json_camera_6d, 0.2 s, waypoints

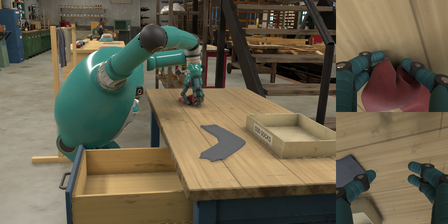R 132 -69 1515, 15 95 27, 1 -28 96, 51, tips 0 -35 145, 12 33 146, -12 33 146. L 126 -46 1781, -2 97 25, -95 -10 31, 25, tips 0 23 143, 12 -18 144, -12 -19 144. Base. Camera 1240, 2 -97 -25
{"right": {"position": [0.132, -0.069, 1.515], "rotation": [-0.989, 0.138, 0.052, 0.012, -0.277, 0.961], "gripper": 0.051, "thumb": [0.000, -0.035, 0.145], "index": [0.012, 0.033, 0.146], "middle": [-0.012, 0.033, 0.146]}, "left": {"position": [0.126, -0.046, 1.781], "rotation": [-0.321, 0.228, -0.919, -0.947, -0.102, 0.306], "gripper": 0.025, "thumb": [0.000, 0.023, 0.143], "index": [0.012, -0.018, 0.144], "middle": [-0.012, -0.019, 0.144]}, "base": [0.000, 0.000, 0.000]}

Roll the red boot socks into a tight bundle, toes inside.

{"right": {"position": [0.132, -0.069, 1.515], "rotation": [-0.989, 0.138, 0.052, 0.012, -0.277, 0.961], "gripper": 0.051, "thumb": [0.000, -0.034, 0.145], "index": [0.012, 0.032, 0.147], "middle": [-0.012, 0.033, 0.146]}, "left": {"position": [0.125, -0.046, 1.782], "rotation": [-0.321, 0.228, -0.919, -0.947, -0.102, 0.305], "gripper": 0.022, "thumb": [0.000, 0.024, 0.144], "index": [0.012, -0.016, 0.144], "middle": [-0.012, -0.016, 0.144]}, "base": [0.000, 0.000, 0.000]}
